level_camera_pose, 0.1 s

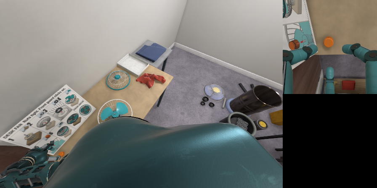R -560 741 -29, -5 100 4, 35 6 -94, 58, tips 0 -37 152, 32 19 152, -33 19 152. Base. Camera 844, 0 87 49, 100 0 0
R360685243495600504535506406058t500500500i500500500m500500500 B500500500

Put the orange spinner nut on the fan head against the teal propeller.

R360691243495600504535506406059m499500500
